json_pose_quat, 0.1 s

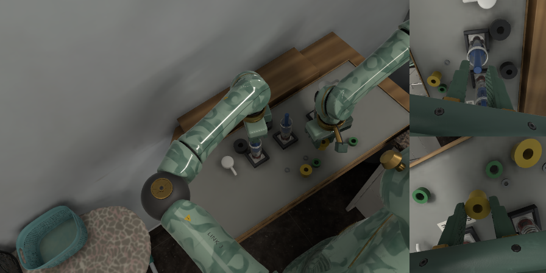R 375 -121 86, -1 1 -100, 18 98 0, 33. L 471 50 180, 1 0 -100, 94 -34 1, 24. Base. Camera 112 248 978, 48 -9 -87, -50 -84 -19
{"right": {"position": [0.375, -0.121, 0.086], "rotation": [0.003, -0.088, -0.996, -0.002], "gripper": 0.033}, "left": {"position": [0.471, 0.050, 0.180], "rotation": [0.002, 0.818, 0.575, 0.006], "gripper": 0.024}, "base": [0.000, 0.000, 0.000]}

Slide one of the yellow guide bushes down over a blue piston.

{"right": {"position": [0.380, -0.118, 0.133], "rotation": [0.004, -0.088, -0.996, -0.001], "gripper": 0.023}, "left": {"position": [0.474, 0.070, 0.192], "rotation": [-0.001, 0.802, 0.597, 0.006], "gripper": 0.064}}
